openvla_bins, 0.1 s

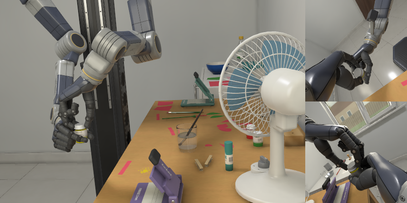R -181 104 1032, 80 34 -49, -53 3 -85, 1, tips 23 34 122, 17 52 123, 7 46 60, -10 43 55, -22 42 50. L -197 60 1035, 8 97 22, 96 -1 -27, 24, tips 15 -27 124, 24 -67 125, 6 -67 125, -10 -40 63, -21 -40 57. Camera 462, -8 -97 -22

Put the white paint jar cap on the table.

128 128 128 128 128 128 0 129 130 126 129 127 127 128 128 128 128 128 128 128 128 128 128 128 128 125 91 119 25 129 127 127 128 128 128 128 128 128 128 127 127 128 128 127
